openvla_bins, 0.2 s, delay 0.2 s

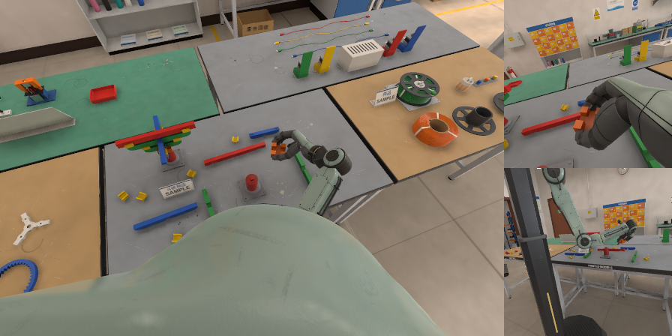R 99 -73 876, -73 26 63, 12 -86 49, 50, tips 20 21 148, 31 90 150, 8 90 149, -14 52 68. Base. Head 10 60. Camera 870, 0 -50 -87

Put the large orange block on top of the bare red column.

118 144 119 128 114 104 79 128 128 128 128 128 128 128 128 128 128 128 128 128 128 128 128 128
